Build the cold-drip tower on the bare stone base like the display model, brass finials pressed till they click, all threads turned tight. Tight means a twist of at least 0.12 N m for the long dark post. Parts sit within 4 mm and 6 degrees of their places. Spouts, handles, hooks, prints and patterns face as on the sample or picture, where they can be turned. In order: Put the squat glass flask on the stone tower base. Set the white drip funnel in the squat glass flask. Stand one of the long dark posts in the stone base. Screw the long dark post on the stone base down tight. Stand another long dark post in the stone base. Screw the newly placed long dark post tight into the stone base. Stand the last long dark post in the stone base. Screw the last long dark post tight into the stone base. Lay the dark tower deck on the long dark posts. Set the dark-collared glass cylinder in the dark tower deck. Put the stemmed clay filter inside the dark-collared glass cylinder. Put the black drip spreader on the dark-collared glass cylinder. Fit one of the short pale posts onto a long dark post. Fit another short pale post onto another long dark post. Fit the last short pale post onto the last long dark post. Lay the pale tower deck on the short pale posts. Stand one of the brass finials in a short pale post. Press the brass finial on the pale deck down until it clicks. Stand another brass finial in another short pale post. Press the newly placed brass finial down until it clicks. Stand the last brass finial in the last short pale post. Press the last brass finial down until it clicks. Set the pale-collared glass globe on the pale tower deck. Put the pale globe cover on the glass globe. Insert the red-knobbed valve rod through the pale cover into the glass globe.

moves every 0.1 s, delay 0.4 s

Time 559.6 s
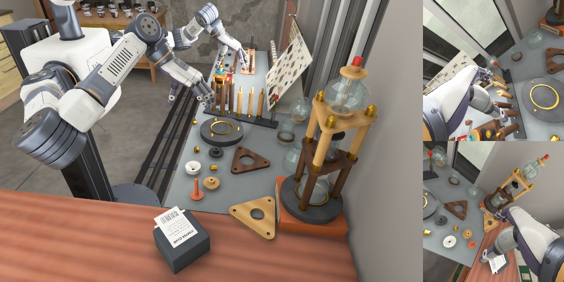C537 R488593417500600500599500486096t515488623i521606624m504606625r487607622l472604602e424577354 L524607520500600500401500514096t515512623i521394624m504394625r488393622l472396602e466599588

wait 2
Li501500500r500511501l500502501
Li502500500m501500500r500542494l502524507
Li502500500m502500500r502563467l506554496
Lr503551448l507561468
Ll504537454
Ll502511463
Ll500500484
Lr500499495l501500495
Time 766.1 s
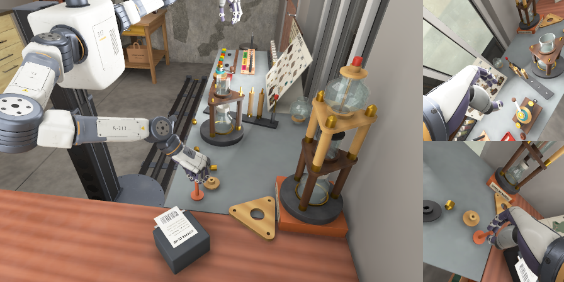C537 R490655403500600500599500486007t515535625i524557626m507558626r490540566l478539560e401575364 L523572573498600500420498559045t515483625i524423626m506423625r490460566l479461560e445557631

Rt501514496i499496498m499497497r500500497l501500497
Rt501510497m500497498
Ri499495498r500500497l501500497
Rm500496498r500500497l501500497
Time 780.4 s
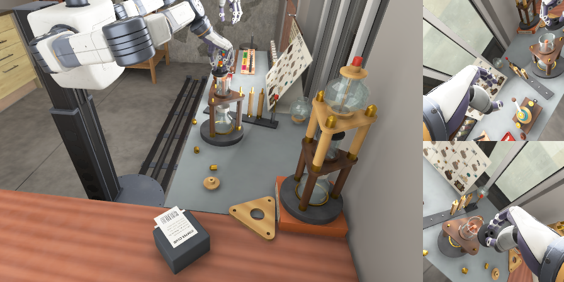C537 R513593491500600499599500512017t515528624i524560626m507560626r490542556l478542551e459545412 L523572573498600500420498559045t515483625i524423626m506423625r490460566l479461560e445557631

hold
R500501500
hold
hold
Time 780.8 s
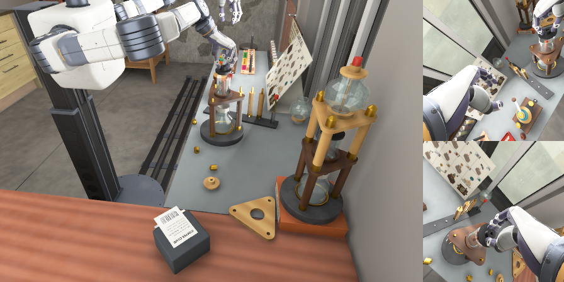C537 R516597496500600499599500512017t515528624i524560626m507560626r490542556l478542551e461548415 L524572573498600500420498559045t515483625i524423626m506423625r490460566l479461560e445557631

hold
R501501500
R501503501
R501505501
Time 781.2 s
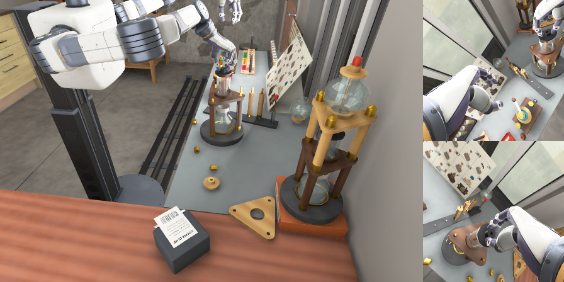C537 R516598496500600500599500512017t515528624i524560626m507560626r490542556l478542551e461548415 L523572573498600500420498559045t515483625i524423626m506423625r490460566l479461560e445557631

R501506500
R500506500
R499506500501500500500
R498505500502500500500
R499504499502500500500
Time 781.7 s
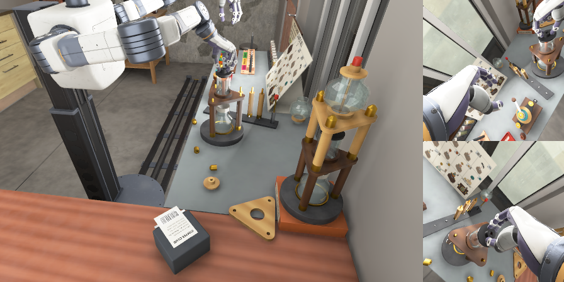C537 R516599497500600500599500512017t515528624i524560626m507560626r490542556l478542551e461549415 L523572573498600500420498559045t515483625i524423626m506423625r490460566l479461560e445557631

hold
hold
hold
Rt500507499i499496499m500497499
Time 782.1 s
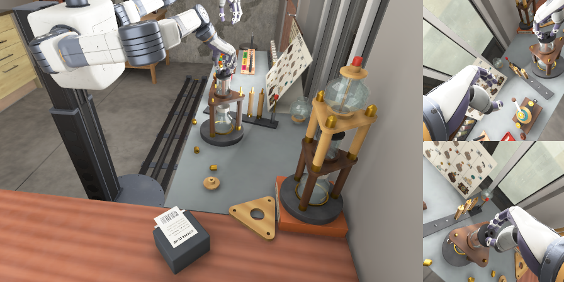C537 R516602497500600501599500512017t515528624i524560626m507560626r490542556l478542551e461550414 L523572573498600500420498559045t515483625i524423626m506423625r490460566l479461560e445557631

Rt500501500i500499500m500499500
Rt500498500i500502500m500502500
Rt500496500i500504500m500504500
Rt500492499i500512499m500512499r500499502l500499501
Rt500492500i500512500m500512500r500499504l501498503
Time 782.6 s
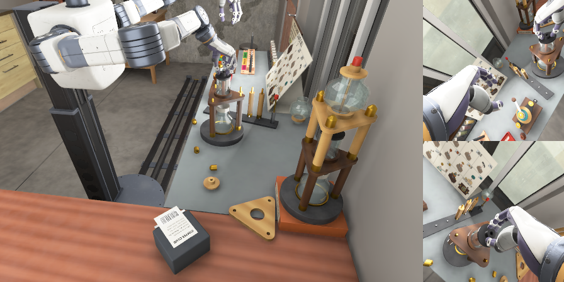C537 R516602497500600502599500512019t515526625i524561626m507561626r490542556l478542551e461551414 L523572573498600500420498559045t515483625i524423626m506423625r490460566l479461560e445557631

Rt500497500i500508500m500508500l501497504
Rr500499506l501499505
R499497500t500502500 L501502498500498500500t500496500i500502500m500501500
R499490500r500499505l500499503 L504506494500494500500t501489498i500505499m500504499r500500498l500500498
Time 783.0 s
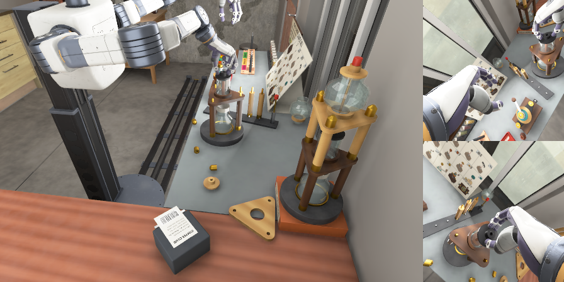C537 R516602497500600502599500512036t515520624i524571625m507571625r490541558l478541552e461551414 L523572573498600500420498559045t515483625i524423626m506423625r490460566l479461560e445557631

R500480498r500500502l500500502 L508514487500488500500t500496499i500502500m500501500r499500500l500500499
R500471494500498500500r500500502l500500502e494486494 L514522477500481500500t501490498i499505499m500505499r500500498l500500498
R498467484500496500500t500497500i500504500m500503500e488484483 L520528468500476499500t499504501i500499501m500501501r500500501l500500501
R495468469500494500500e482488471 L523531463500475499500i500499500
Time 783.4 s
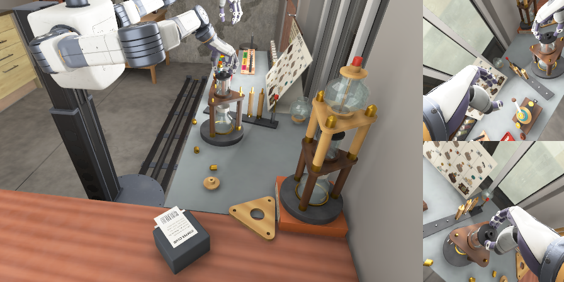C537 R515600497500600502599500512038t515520624i524573626m507573626r490540564l479539557e461550414 L524573572498600500418498557040t515479624i524425625m506424625r490460566l479461559e445557630

R492473455500493500500t500497500e476494461 L523533461501475499500
R491477447500493500500e471498456 L524534460500475499500t500503500
R491482445500494500500 L524534461500476499500
R491486445499494500500 L523535463500476499500
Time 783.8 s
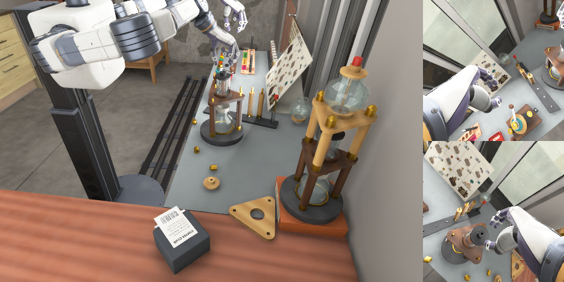C537 R514587488500600502598499518043t515518624i524577626m507576626r490540566l478539559e457544408 L532585559498600499403498526037t515479624i523426625m506426625r490460566l478461559e453556625

R491489446499494500500 L522536464500476500500
R490490444499494501500 L521539465500475500500
R490490444500494501500e463508467 L520541468501475499500e529511452
R490491443500494500500e463508471 L518544471501474499500e525514451
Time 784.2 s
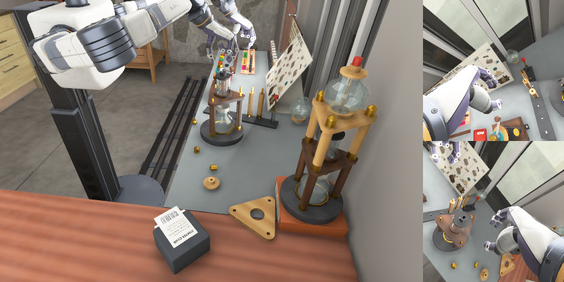C537 R511580469501600501597499526044t515517624i524577626m507576626r490540566l478539559e444545391 L541597545499600499400499497039t515480624i524426625m506426625r490460566l478461560e466557612

R490491444500494500500e464509475 L514543477501475499500e521517456
R490492445499494500500e467509479 L508540485500477499500e514518463
R491492449499494500500 L505533493500482499500
R492492455499494500500 L502523498500489500500
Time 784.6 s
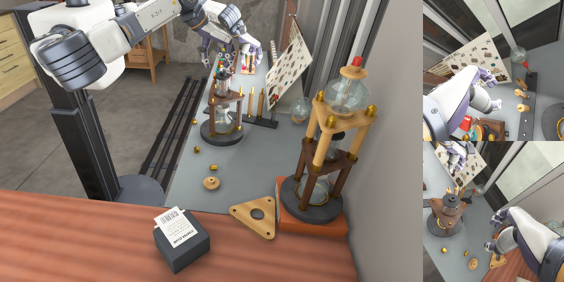C537 R507576447500600501594499534045t515517624i524577626m507576626r490540566l478539559e430549378 L549613532499600500407499463039t515480624i524426625m506426625r490460566l478461560e478562592

R493493466500495500500 L500513500
R496495477500496500500
R498496487
hold
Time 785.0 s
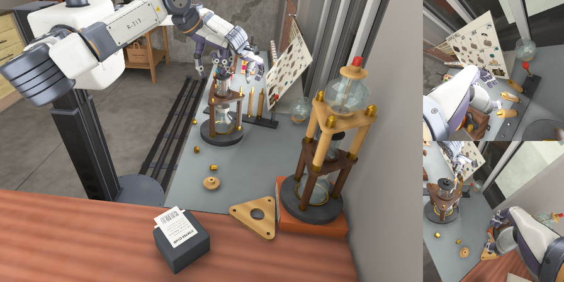C537 R503573426501600500591499542045t515517624i524577626m507576626r490540566l478539559e418553370 L551627528500600500420500441039t515480624i524426625m506426625r490460566l478461560e483568581

hold
hold
L500504501
L500509500
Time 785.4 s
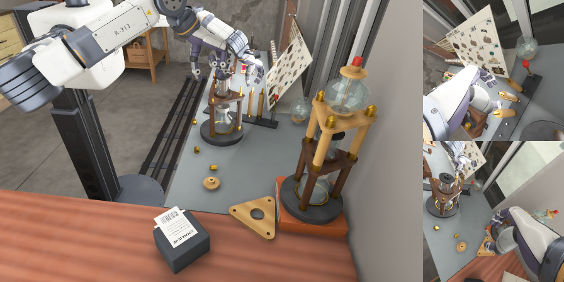C537 R502572419501600501589499545045t515517624i524577626m507576626r490540566l478539559e414554369 L551628528500600500420500440039t515480624i524426625m506426625r490460566l478461560e483569581

L500517500
R500500500 L501522500
L501524500
L500522500t500495500i500504500m500505500
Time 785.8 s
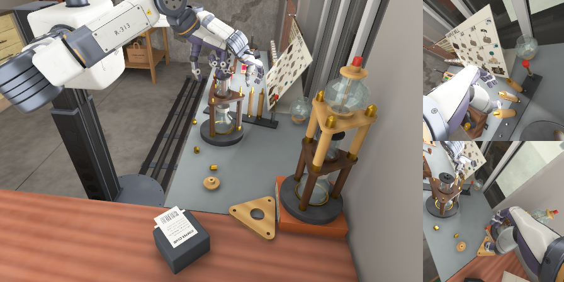C537 R501572419501600500589499545045t515517624i524577626m507576626r490540566l478539559e414554369 L551630528500600500420500440039t515480624i524426625m506426625r490460566l478461560e483570581

L500516500
L500512500t500495500i500504500m500505500
L500506500t500496500i500504500m500505500
Lt500497500i500504500m500505500
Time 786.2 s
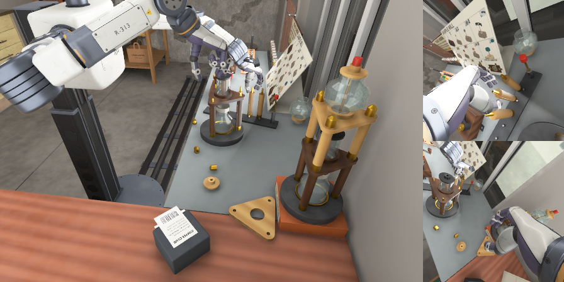C537 R502572419501600500589499545045t515517624i524577626m507576626r490540566l478539559e414554369 L551639528500600500420500440035t515478624i524428625m506429625r490460566l478461560e483575580

L500500500t500496500i500504500m500505500
Lt500496500i500504500m500505500
Lt500496500i500504500m500506500
Lt500501500i500504500m500500499
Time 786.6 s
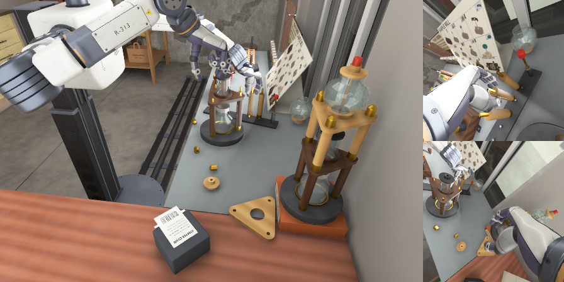C537 R502572419501600500589499545045t515517624i524577626m507576626r490540566l478539559e414554369 L551642528500600500420500440026t515474624i524432625m506434625r490460566l478461560e483576579

Li500504500
Li500502500
Lt500491498m500506499r500500499l501500499
L500496500t501487497i499503499m500507499r500500497l501500497
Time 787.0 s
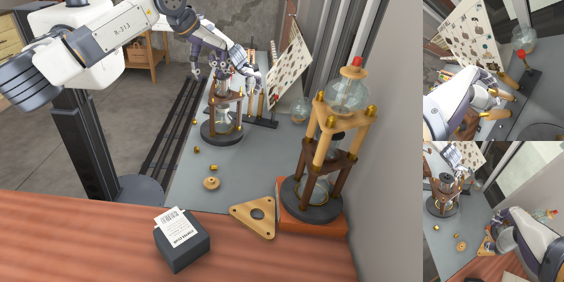C537 R501572419501600500589499545045t515517624i524577626m507576626r490540566l478539559e414554369 L551642528500600500420500440021t515473625i524437625m506437626r490460566l478461560e483576579

L500489500t501490498i499502499m500506499e500491502
L500476499500502500500t501490498i499504499m499506498r500500497e500485504
L499462498500507500500t501488497i499505498m499507497r500500497l501500498e499479509
L498451494500513500500t501487497i499506498m499508497l501500498e498475512
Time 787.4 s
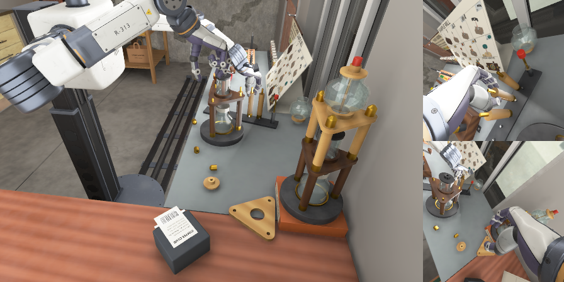C537 R502572419501600500589499545045t515517624i524577626m507576626r490540566l478539559e414554369 L551641528500600500420500440019t515472624i524438626m507438626r490460565l479461558e483576579

L496444490500517500500t501485496i499507498r500500497l500500498e497473512
L494444483500519500500t501483495i499507498m500509496r500500497l500500498e497474508
L491445477500519500500l500500498e498473502
L489449470500519500500i499508497r500499498l500499498
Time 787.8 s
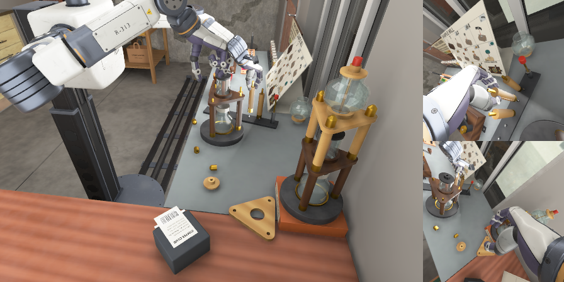C537 R502572419500600500589499545045t515517624i524577626m507576626r490540566l478539559e414554369 L551625527500600500413500450018t516471624i523438625m506438626r490460561l479460555e482569582

L488453466500519500500r500499498l500499498
L486456462500519500500
L485460460500518500500
L482463457500518500500t500483495i499507498m500509496r499499499l500499499e502483481
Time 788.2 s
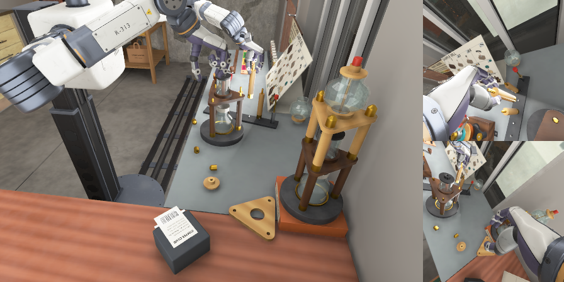C537 R502572419500600500589499545045t515517624i524577626m507576626r490540566l478539559e414554369 L548607519500600500404500472018t516471624i523438625m506438625r490460558l479460553e481558584

L480467456499518500500e502483479
L477471455499519500500e501485480
L472475455500519500500r500498499e501488479
L465481459500519500500e500491485
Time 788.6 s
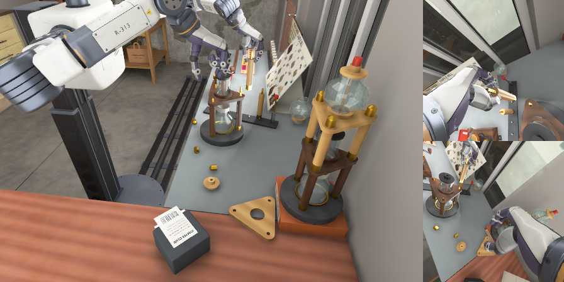C537 R502572419501600500589499545045t515517624i524577626m507576626r490540566l478539559e414554369 L542590503500600501400500497018t516471624i524438625m506438625r490459557l478459551e482551577

L456488468500519500500e499494495
L449497480500517501500e499498504
L446505493500510501500e498499512
L453514503499504501500
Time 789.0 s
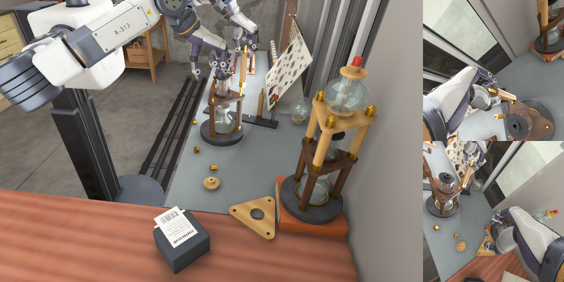C537 R502572419500600500589499545045t515517624i524577626m507576626r490540566l478539559e414554369 L530580485500600500403500523018t516471624i524438625m506438625r490457556l478458551e482546570

L464521506
L479523505
L491520502
L498512500
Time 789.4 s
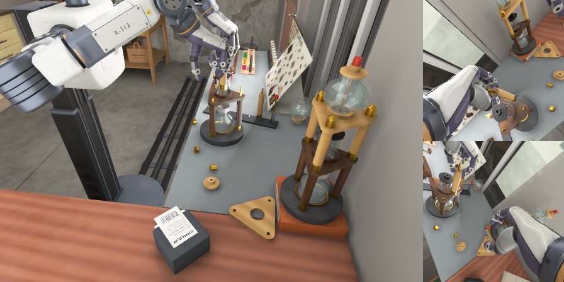C537 R501572419501600500589499545045t515517624i524577626m507576626r490540566l478539559e414554369 L510581480500600500408500539018t515471624i524438625m506438625r490457556l478458551e482546573

L500505500
hold
hold
hold
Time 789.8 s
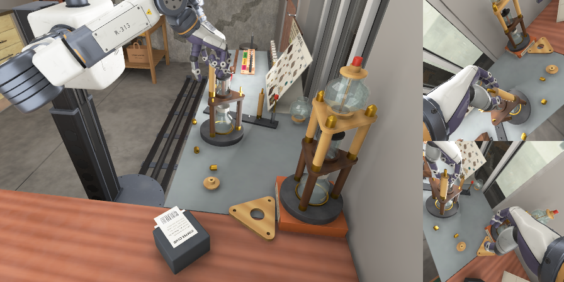C537 R502572419500600500589499545045t515517624i524577626m507576626r490540566l478539559e414554369 L505589481500600500408500539018t515471624i524438625m506438625r490457556l478458551e482549575

Lm499510495
L502501501
L502502502
L502504502501500499500
L501505501
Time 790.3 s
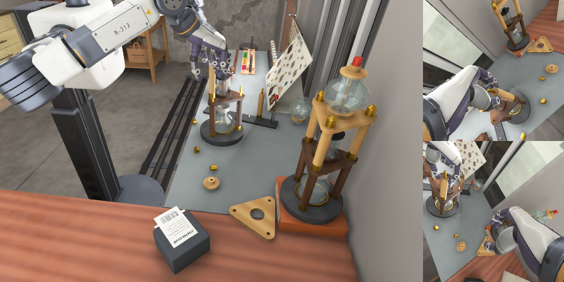C537 R502572419501600500589499545045t515517624i524577626m507576626r490540566l478539559e414554369 L504589481500600500408500539018t515471624i524438625m506438625r490457556l478458551e482550575

L500506500
L499505499
L499507499
L499509499501500500500
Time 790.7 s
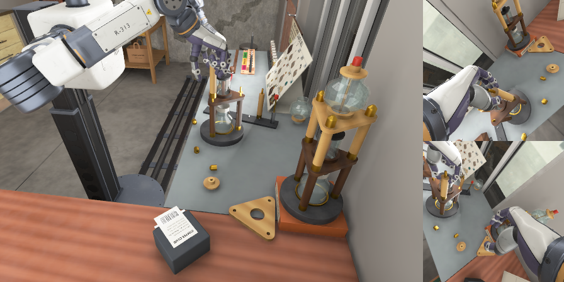C537 R502572419501600500589499545045t515517624i524577626m507576626r490540566l478539559e414554369 L505591482500600500408500539018t515471624i524438625m506439625r490457556l478458551e482550575

L501500501500500501500
hold
hold
hold
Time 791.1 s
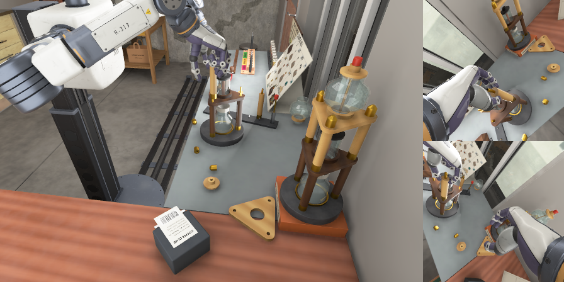C537 R501571419501600500589499545045t515517624i524577626m507576626r490540566l478539559e414554369 L505591482501600500408501539017t515471624i524438625m505439624r490457556l478458551e482551575

hold
hold
L501498500
L501496500
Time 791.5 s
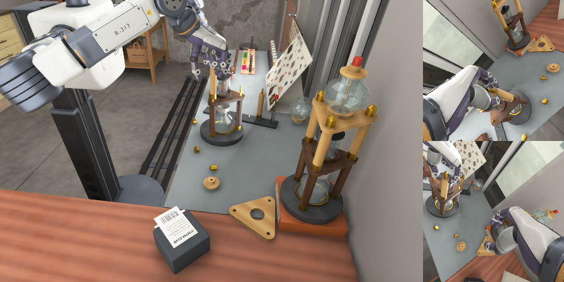C537 R502572419500600500589499545045t515517624i524577626m507576626r490540566l478539559e414554369 L505591482500600500408500539017t515471624i524438625m505439625r490457556l478458551e482551575

L500494500
L499494500
hold
hold
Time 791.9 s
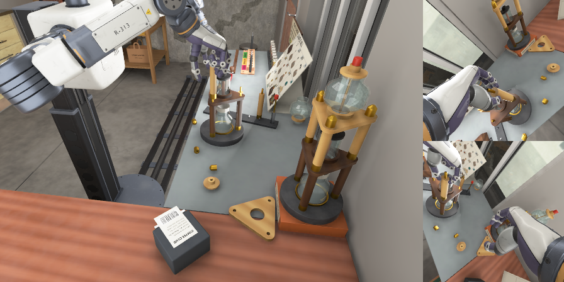C537 R502572419501600500589499545045t515517624i524577626m507576626r490540566l478539559e414554369 L505591482500600500408500539017t515471624i524438625m505439625r490457556l478458551e482551575

hold
hold
L499501499
L498502497
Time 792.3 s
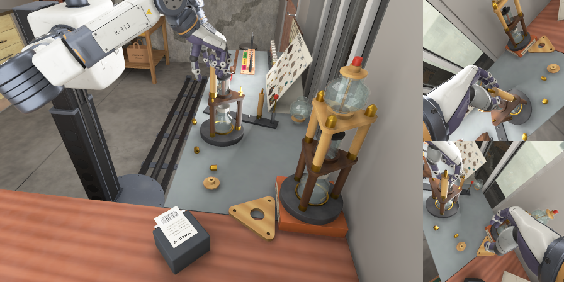C537 R502572419501600500589499545045t515517624i524577626m507576626r490540566l478539559e414554369 L505589482500600500408500539017t515471624i524438625m505439625r490457556l478458551e482550575

L497504497
L499505498
L500506500
L500506500t499483495
L499506501
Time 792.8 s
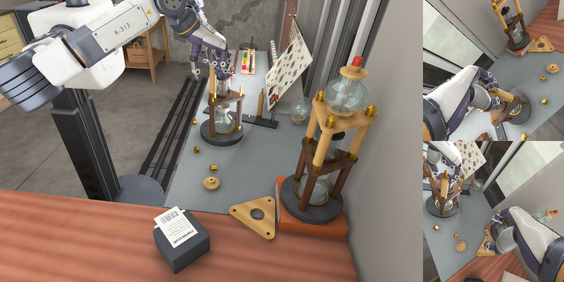C537 R502572419501600500589499545045t515517624i524577626m507576626r490540566l478539559e414554369 L505590481500600500408500539017t515471624i524438625m505439625r490457556l478458551e482550575

L499506501
L500508501
L501509500
L501499500
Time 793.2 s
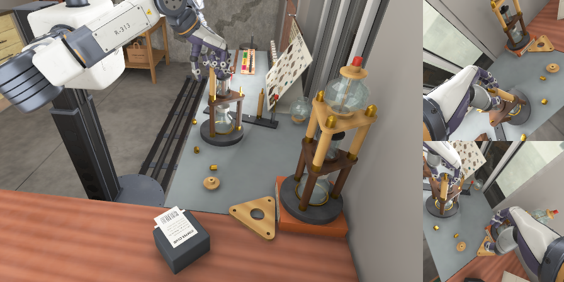C537 R501572419501600500589499545045t515517624i524577626m507576626r490540566l478539559e414554369 L505592481500600500408500539017t515471624i524439625m505439625r490457556l478458551e483552575

hold
hold
hold
hold
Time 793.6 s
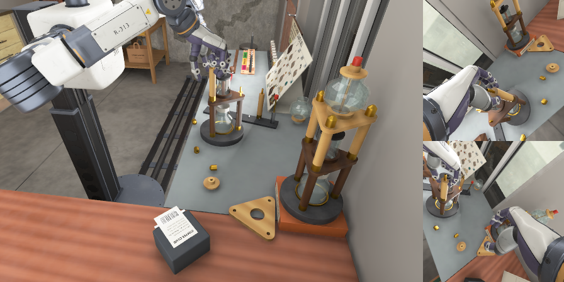C537 R501572419501600500589499545045t515517624i524577626m507576626r490540566l478539559e414554369 L504593481500600500408500539017t514471624i524439625m505439625r490457556l478458551e483552575

hold
Lt500489497i499504498m500507497
Lt500497500i500501500m500502500
Lt500501500i500498500m500498500
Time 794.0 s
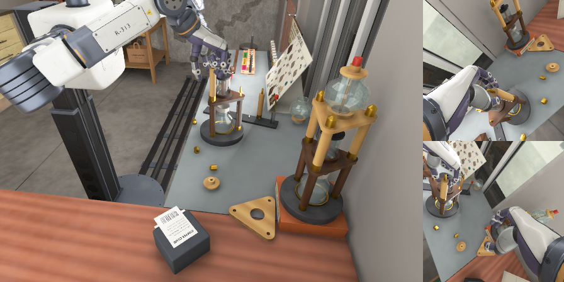C537 R502572419501600500589499545045t515517624i524577626m507576626r490540566l478539559e414554369 L505593481500600500408500539018t514471624i524439625m505438625r490457556l478458551e483552575

L500498501t500503500i500496500m500496500
Lt500504499i500496500m500496499
hold
Lt500501500i500498500m500498500r500501502l500501501
Li500498500m501498500r500502506l501502505
L500500500t501499500r500501504l500501504
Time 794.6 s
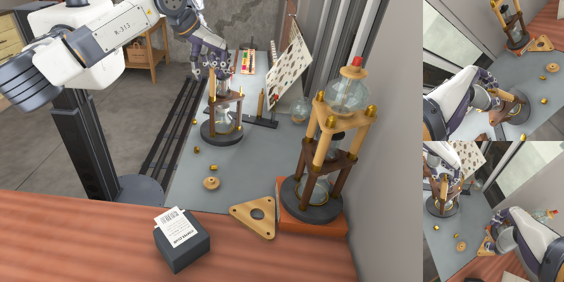C537 R501572419501600500589499545045t515517624i524577626m507576626r490540566l478539559e414554369 L505593481500600500408500539023t514474625i524436625m505435625r490457556l478458551e483552575

L500498500499500500500r500502504l500501503
L500495500m500499501r500501505l500500502
L499491500
L499490501r500499503l501500502
